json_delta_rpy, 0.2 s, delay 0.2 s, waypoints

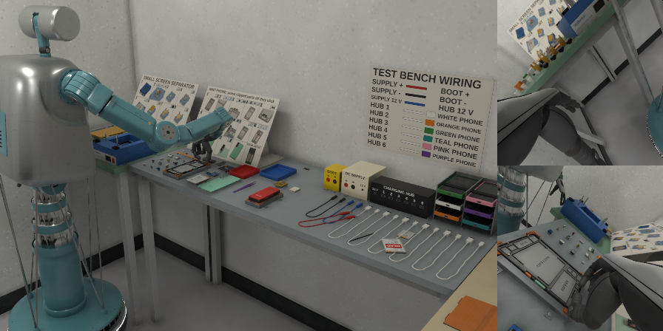R 525 -290 827, -3 -1 -100, 0 100 -1, 6, tips 18 31 107, 18 61 108, 7 43 67. L 80 305 720, 0 0 -100, -100 -1 0, 96, tips 15 12 123, 21 -106 124, 4 -106 125. Base. Camera -778 -1741 1543, 69 63 -36, 67 -74 -1

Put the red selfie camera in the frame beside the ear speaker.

{"right": {"position": {"x": 0.0, "y": 0.0, "z": 16.0}, "thumb": {"thumb_x": 0.0, "thumb_y": 1.3, "thumb_z": -0.1}, "index": {"index_x": 0.0, "index_y": 0.6, "index_z": 0.0}, "middle": {"middle_x": -0.2, "middle_y": 0.9, "middle_z": 7.0}}, "left": {"position": {"x": 0.0, "y": 0.2, "z": 0.1}, "rotation": {"roll": -0.1, "pitch": 0.1, "yaw": -0.5}}, "base": {"forward": -0.1, "left": -0.6, "turn_left": 0.0}}
